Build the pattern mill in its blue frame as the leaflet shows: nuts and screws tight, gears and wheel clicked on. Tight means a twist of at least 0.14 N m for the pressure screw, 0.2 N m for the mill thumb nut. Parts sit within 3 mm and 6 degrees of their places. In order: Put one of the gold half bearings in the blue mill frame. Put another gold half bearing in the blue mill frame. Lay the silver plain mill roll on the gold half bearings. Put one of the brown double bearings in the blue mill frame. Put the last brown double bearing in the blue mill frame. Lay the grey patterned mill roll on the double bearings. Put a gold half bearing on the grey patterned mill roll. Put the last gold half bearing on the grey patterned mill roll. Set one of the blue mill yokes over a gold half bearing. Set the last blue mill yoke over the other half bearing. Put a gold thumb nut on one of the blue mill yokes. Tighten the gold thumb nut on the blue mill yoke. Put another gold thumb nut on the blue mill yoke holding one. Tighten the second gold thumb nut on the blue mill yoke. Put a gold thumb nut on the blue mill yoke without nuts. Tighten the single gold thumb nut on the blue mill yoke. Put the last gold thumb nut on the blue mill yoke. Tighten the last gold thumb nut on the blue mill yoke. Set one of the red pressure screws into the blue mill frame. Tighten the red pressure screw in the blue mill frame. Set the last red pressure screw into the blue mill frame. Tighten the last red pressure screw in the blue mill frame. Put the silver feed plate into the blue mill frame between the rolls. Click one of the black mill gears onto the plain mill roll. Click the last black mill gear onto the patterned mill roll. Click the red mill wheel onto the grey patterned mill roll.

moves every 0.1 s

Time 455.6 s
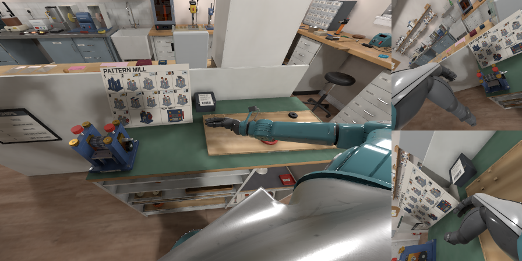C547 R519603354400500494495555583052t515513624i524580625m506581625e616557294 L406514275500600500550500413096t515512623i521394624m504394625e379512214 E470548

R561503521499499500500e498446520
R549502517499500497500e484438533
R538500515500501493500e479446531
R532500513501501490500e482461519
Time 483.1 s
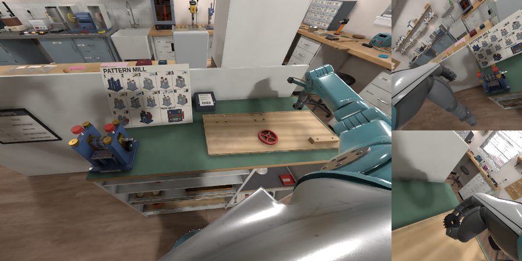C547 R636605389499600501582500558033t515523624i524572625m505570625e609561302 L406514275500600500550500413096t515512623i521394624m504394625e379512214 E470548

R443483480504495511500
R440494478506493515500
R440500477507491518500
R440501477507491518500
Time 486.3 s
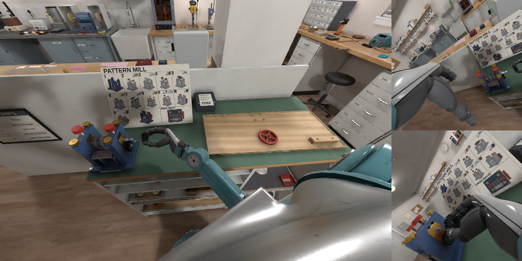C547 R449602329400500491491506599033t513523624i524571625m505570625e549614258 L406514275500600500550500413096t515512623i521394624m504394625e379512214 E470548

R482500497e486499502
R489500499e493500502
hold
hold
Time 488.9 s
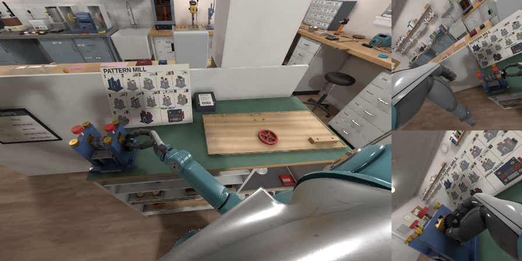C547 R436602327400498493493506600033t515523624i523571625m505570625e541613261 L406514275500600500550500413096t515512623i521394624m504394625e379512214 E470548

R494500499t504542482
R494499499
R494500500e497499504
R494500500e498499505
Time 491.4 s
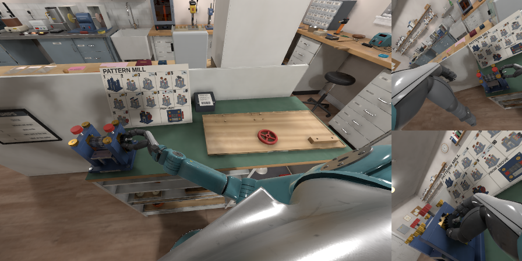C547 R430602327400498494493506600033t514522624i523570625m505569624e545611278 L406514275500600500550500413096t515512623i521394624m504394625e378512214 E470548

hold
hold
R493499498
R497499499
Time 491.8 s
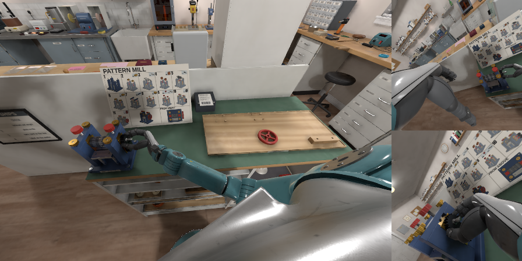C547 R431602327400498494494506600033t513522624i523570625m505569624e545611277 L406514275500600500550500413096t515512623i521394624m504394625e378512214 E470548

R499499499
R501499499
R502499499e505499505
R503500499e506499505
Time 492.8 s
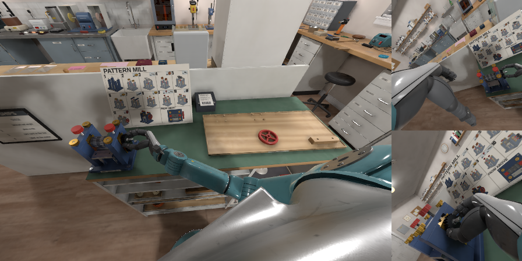C548 R432602327400498494494506600033t513522624i523571625m505569625e547611278 L406514275500600500550500413096t515512623i521394624m504394625e379512214 E470548

hold
hold
R501500500t503527492i499486497m500487496
R502500500500499500500t501505499i500498499m500498499
Rt500499500i500501500m500501500
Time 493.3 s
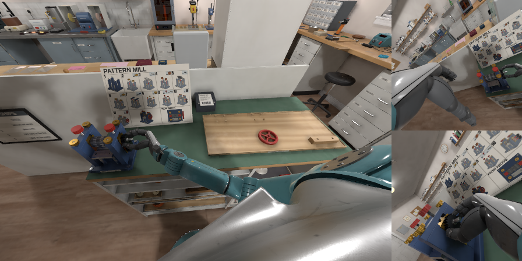C547 R432602327400498494494506600034t514521624i523571625m505570625e547611279 L406514275500600500550500413096t515512623i521394624m504394625e379512214 E470548

Rt500499500i500501500m500501500
Rt500499500i500501500m500501500
Rt500498500i500502500m500502500
R501500500t501493500i500508500m500507500
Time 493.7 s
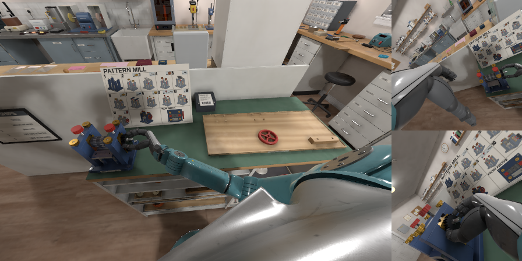C547 R432602327400498493493506600039t513519624i523574625m505572625e548611279 L406514275500600500550500413096t515512623i521394624m504394625e379512214 E470548

Rt501492500i500510500m501510500
Rt501495500i500506500m501506500
Rt501499500i500501500
Ri500498500
hold
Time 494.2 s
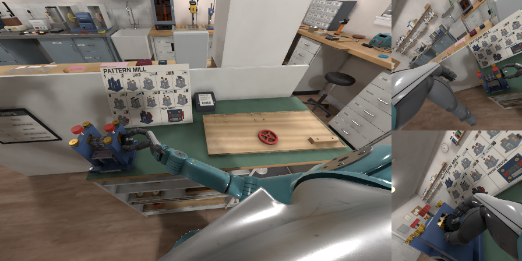C547 R432602327400498493493506600053t515513624i523580625m506580625e548611279 L406514275500600500550500413096t515512623i521394624m504394625e379512214 E470548

hold
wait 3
R509499501t500496500i500505500m501505500
R521499502t500490500i500510500m501510500
R538500503t500485500i500515500m500515500
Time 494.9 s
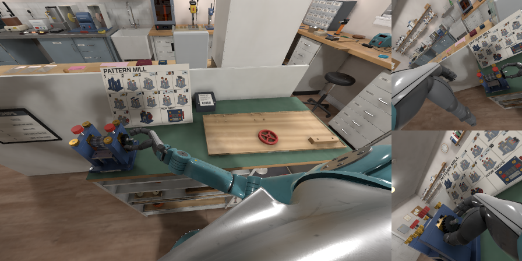C547 R437602328400498493493506600062t515509624i523585625m507585625e552611280 L406514275500600500550500413096t515512623i521394624m504394625e379512214 E470548

R551499505501498498500t500483500i500516500m500516500
R560498507505495491500t500485499i500512500m500515500
R563497509509492484500
R564497509511490480500i500504499
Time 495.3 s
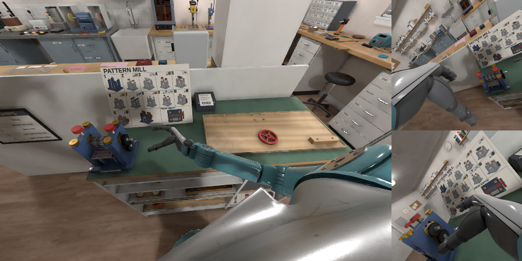C547 R460602330401511488488501599096t515490624i524603625m507604626e578602289 L406514275500600500550500413096t515512623i521394624m504394625e379512214 E470548

R564498510512489478500
R564500511512489478500
R564500512512489478500
R563500511512489478500
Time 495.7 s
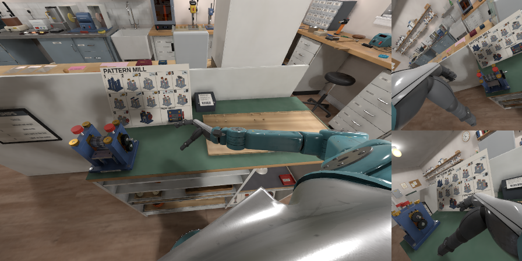C547 R487603334413543479472491596096t515489623i524605624m507605625e604571302 L406514275500600500550500413096t515512623i521394624m504394625e379512214 E470548

R560500511511490479500
R544500508508493485500
R527500505505495491500
R517501503503497494500
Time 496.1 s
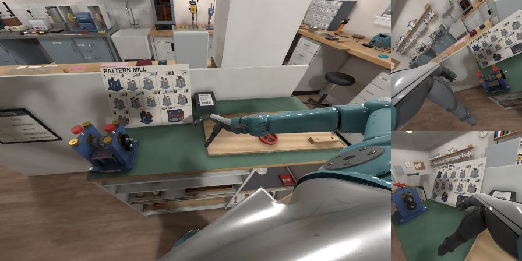C547 R506603337427564476459487590096t515489623i524605624m507605625e613548302 L406514275500600500550500413096t515512623i521394624m504394625e379512214 E470548

R515500503503497495500
R515500501503497495500
R515501502503498495500
R515501502502498495500
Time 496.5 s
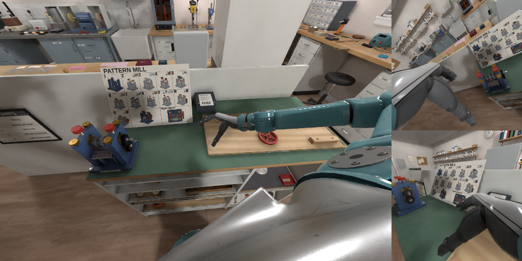C547 R513604338432570477456486588096t515489623i524605624m507605625e614542300 L406514275500600500550500413096t515512623i521394624m504394625e379512214 E470548

R515501502502498495500
R515500503502497495500
R514500503502497495500
R511500502501498495500e498482502
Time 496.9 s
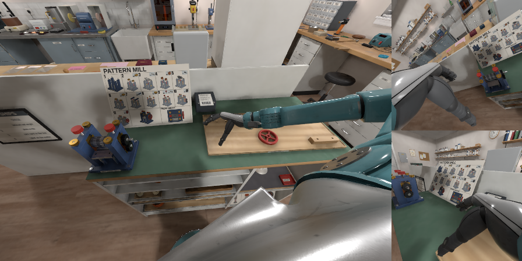C547 R519604339438575478452486587096t515489623i524605624m507605625e615536299 L406514275500600500550500413096t515512623i521394624m504394625e379512214 E470548

R509500502502498495500e497484502
R510500501502498496500e490472509
R511500501502498496500e489470509
R513500503503498496500e489471508
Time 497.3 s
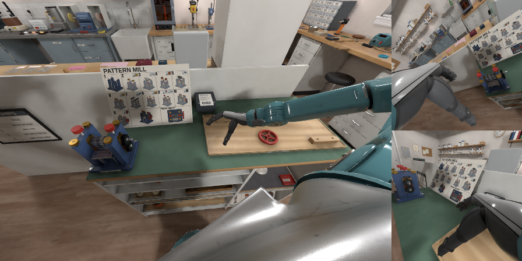C547 R523604339443579477448487585096t515489623i524605624m507605625e613528301 L406514275500600500550500413096t515512623i521394624m504394625e379512214 E470548

R514502505504498495500e489475507
R512501504503498496500e492481504
R511500502502498496500e493484502
R511500501502498496500e494485501
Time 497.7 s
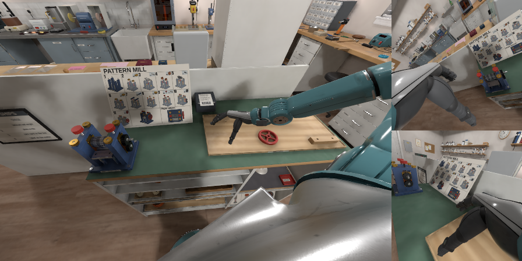C547 R529604341449583479445487583096t515489623i524605624m507605625e610519303 L406514275500600500550500413096t515512623i521394624m504394625e379512214 E470548

R522501503504497492500e489475501
R542501506508494486500
R557502508511491481500
R561502509511490478500
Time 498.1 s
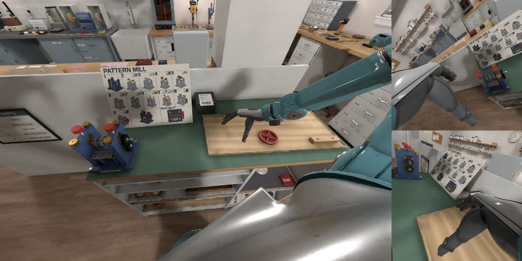C547 R545605343466593485437489577096t515489623i524605624m507605625e604506302 L406514275500600500550500413096t515512623i521394624m504394625e379512214 E470548

R558502508510490479500
R552502507509491482500
R542502506508493485500
R529502504506495489500
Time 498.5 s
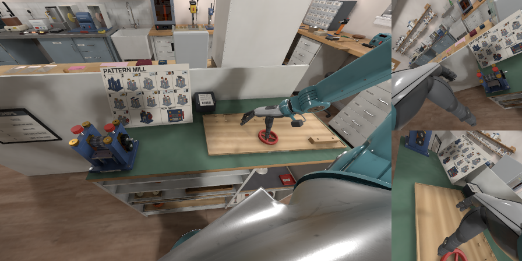C547 R568606347493600496426497567096t515489623i524605624m507605625e600498300 L406514275500600500550500413096t515512623i521394624m504394625e379512214 E470548

R519501503503497493500
R515501503502499496500
R522503504501500498500
R537506506
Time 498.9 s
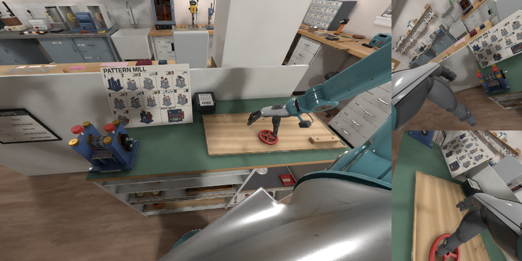C547 R576607349500600500424500565096t515489623i524605624m507605625e600498300 L406514275500600500550500413096t515512623i521394624m504394625e379512214 E470548

R541510506
R531514504
R517514502
R507511501
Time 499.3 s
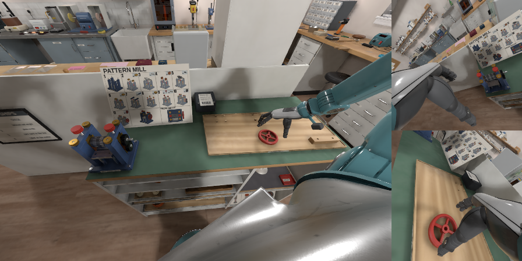C547 R589612350500600499424500565096t515489623i524605624m507605625e602503302 L406514275500600500550500413096t515512623i521394624m504394625e379512214 E470548

R502507501
hold
hold
R500500500
hold
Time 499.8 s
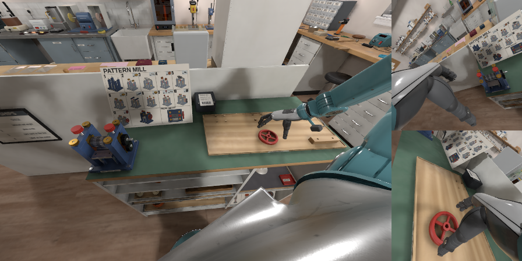C547 R590614351500600500424500565096t515489623i524605624m507605625e603505302 L406514275500600500550500413096t515512623i521394624m504394625e379512214 E470548

hold
R500510500500499500500
R500519500
R500522500
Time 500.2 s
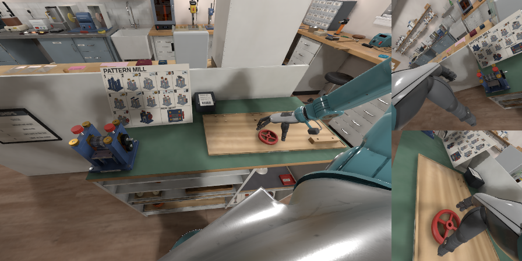C547 R590619350500600499423500564096t515489623i524605624m507605625e605508303 L406514275500600500550500413096t515512623i521394624m504394625e379512214 E470548

R500517501
R500513500
R500509500
hold
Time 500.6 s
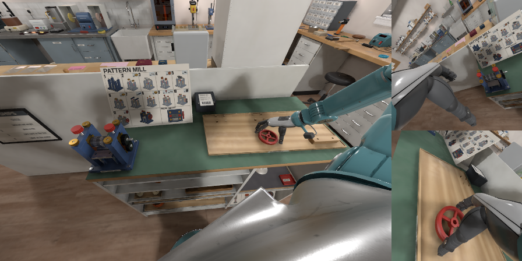C547 R590624351500600500423500564096t515489623i524605624m507605625e607514303 L406514275500600500550500413096t515512623i521394624m504394625e379512214 E470548

R500501500
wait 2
Rt500509501i500495501m500495500
Rt500514501i500489501m500489500
Rt500513500i500487500m500488500
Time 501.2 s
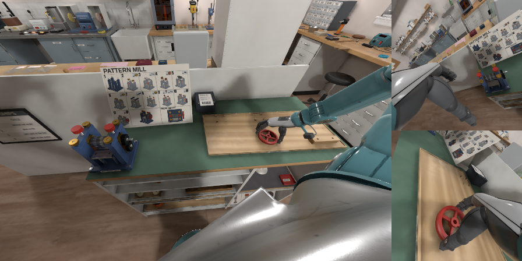C547 R590624351500600500423500564087t515497624i524598625m507599625e607514303 L406514275500600500550500413096t515512623i521394624m504394625e379512214 E470548

Rt500498500i500497500m500488500
Rt501509501i500497501m500497500
Rt501527501i499490502m499491500
Rt502544497i499482502m499485499
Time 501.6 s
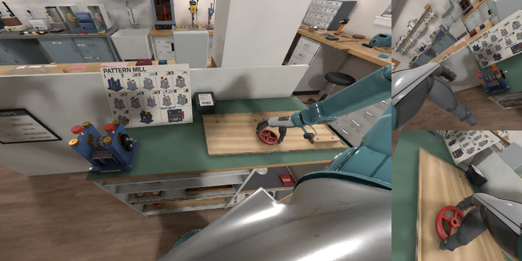C547 R590624351500600500423500564085t515498624i524598625m506597625e607514303 L406514275500600500550500413096t515512623i521394624m504394625e379512214 E470548

Rt502546496i499479502m499480499
Rt502545495i499477501m500478499
Ri499476501
hold
Ri498477501
hold
R500499500
R500491500
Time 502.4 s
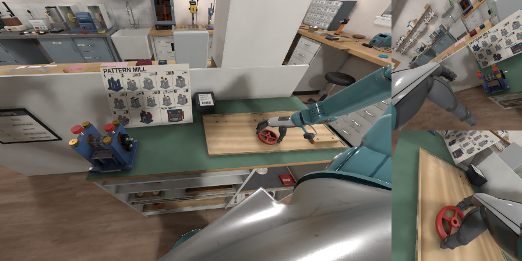C547 R590623350500600500423500564084t515499625i524598625m506598625e607514303 L406514275500600500550500413096t515512623i521394624m504394625e379512214 E470548

R499479500e490479500
R496461500e482464497
R489450498e477456493
R472455496496504507500e476463495
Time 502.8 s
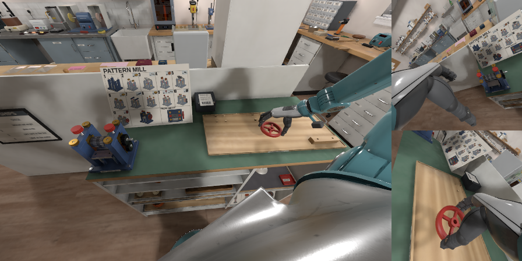C547 R587607350499600500424500565084t515499625i524598625m506598625e601501302 L406514275500600500550500413096t515512623i521394624m504394625e379512214 E470548

R455468494491508514500e480477500
R444484492487510519500
R439495492486511522500
R437500491486512523500
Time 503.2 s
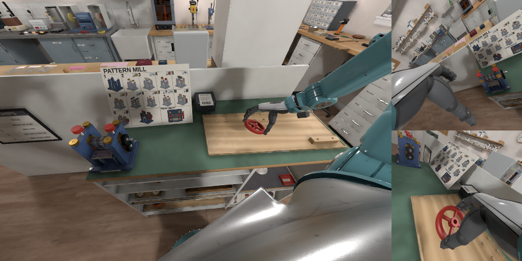C547 R562601346470594484436493576084t515499625i524598625m506598625e596496303 L406514275500600500550500413096t515512623i521394624m504394625e379512214 E470548

R437501491486512522500
R437502490486512522500e515527507
R438503490486512522500e520537506
R438503490487512522500e527551502
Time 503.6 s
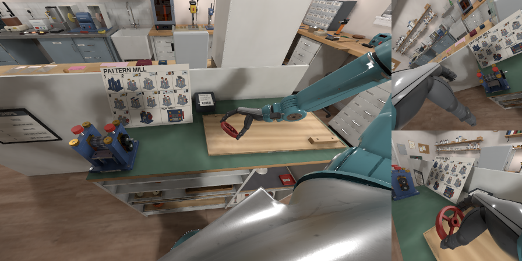C547 R534601342440575474452492588084t515499625i524598625m506598625e602507305 L406515275500600500550500413096t515512623i521394624m504394625e379512214 E470548

R440503491487512522500e532567496
R453501493490509517500e526563493
R468501495494506511500e516551493
R476501496496505508500e514551487
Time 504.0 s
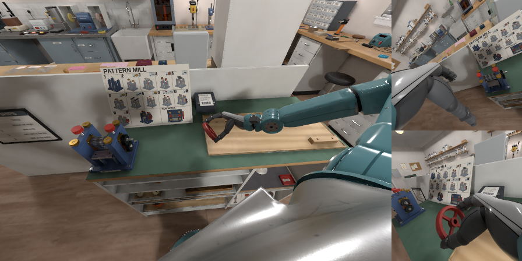C547 R516601339422557473464495593084t514499625i524598625m506598625e612531304 L406515275500600500550500413096t515512623i521394624m504394625e379512214 E470548

R477501495495504509500e516571474
R478500496495504509500e510586464
R477503499495507509500e496591461
R464502494493507512500e477592466
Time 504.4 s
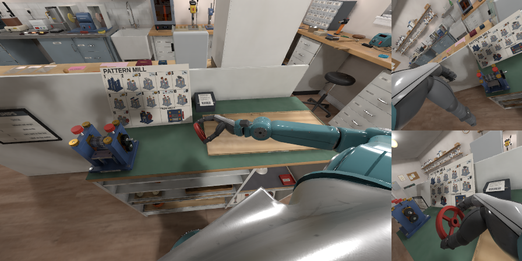C547 R504602337414544475472499596084t514499625i524598625m506598625e615564291 L406514275500600500550500413096t515512623i521394624m504394625e379512214 E470548

R455503493491509515500e463584471
R448503492489510517500e451576472
R443503490488511519500e437572465
R446502490488510518500e433561461
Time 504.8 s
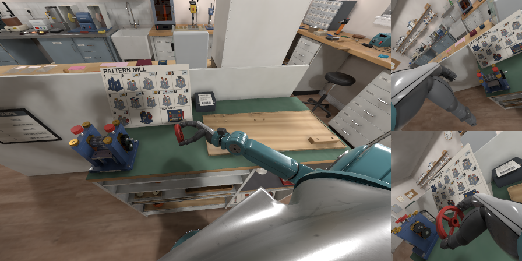C547 R482602334403517483484509598084t514499625i524598625m506598625e595597278 L406514275500600500550500413096t515512623i521394624m504394625e379512214 E470548

R456502491490509515500e440543464
R469502494493507511500e456525473
R480502496496504507500e470514481
R481501496498502504500e474510488
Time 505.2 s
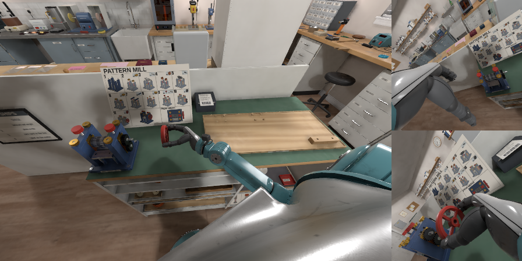C547 R469602332401502490490516598084t514499625i524598625m506598625e575610267 L406514275500600500550500413096t515512623i521394624m504394625e379512214 E470548

R475501496499502502500e470510491
R463500495499501501500e460510491
R452500494
R454500493
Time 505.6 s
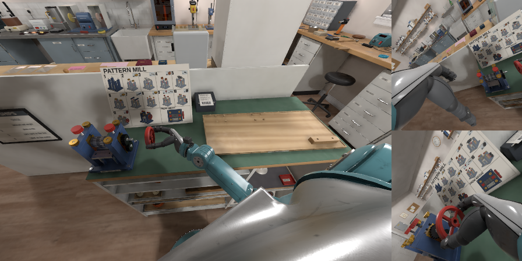C547 R453602329400500491491517598084t514499625i524598625m506598625e559613263 L406514275500600500550500413096t515512623i521394624m504394625e379512214 E470548

R465499495
R478500498
R486500499
R493500499t504544495i498476501m500478498
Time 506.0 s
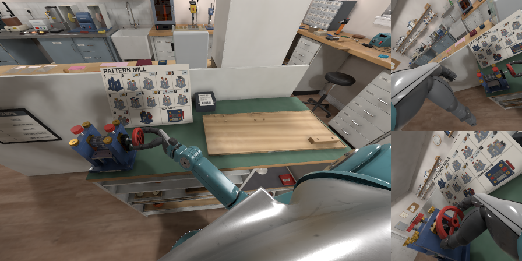C547 R444602328400500491491517598084t514499625i524598625m506598625e548614262 L406514275500600500550500413096t515512623i521394624m504394625e379512214 E470548

hold
hold
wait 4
R499499500
R498499499502500501500
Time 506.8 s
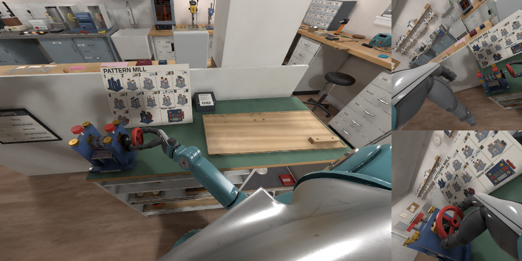C547 R443602328400500491491517598084t515499625i524598625m506598625e547614262 L406514275500600500550500413096t515512623i521394624m504394625e379512214 E470548

R496499499503500502500
R495500499
R495500499
R494499499
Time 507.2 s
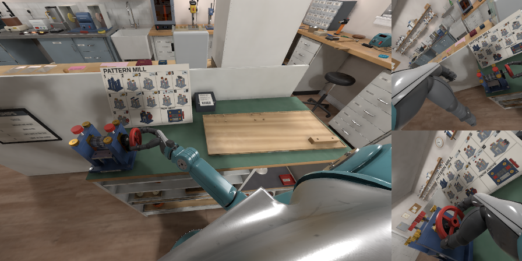C547 R441602328400499491491514599084t515499625i524598625m506598625e546614262 L406514275500600500550500413096t515512623i521394624m504394625e379512214 E470548

R494499500
R495500500
R495500500
R495500499
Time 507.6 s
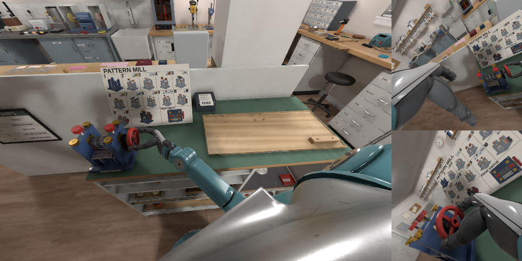C547 R439601328400499491491514599084t515499625i524598625m506598625e544613262 L406514275500600500550500413096t515512623i521394624m504394625e379512214 E470548

R494500499e499499504
R495500499
R495500500
R494499500
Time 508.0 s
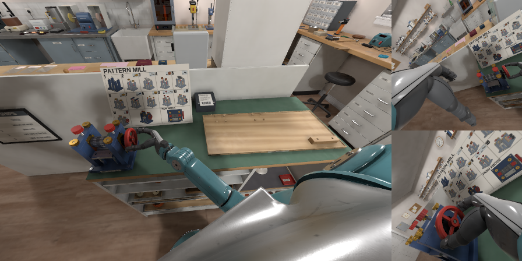C547 R437602328400499491491514599084t515499625i524598625m506598625e543613263 L406515275500600500550500413096t515512623i521394624m504394625e379512214 E470548

R495499500e498500505
R497500500e501500505
Re500500502
hold
hold
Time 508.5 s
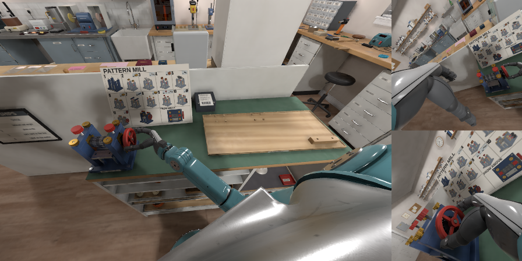C547 R436601328400499491491514599084t515499625i524598625m506598625e542613264 L406514275500600500550500413096t515512623i521394624m504394625e379512214 E470548

R496500499
R494500499
R492500499e497499504
R490500499
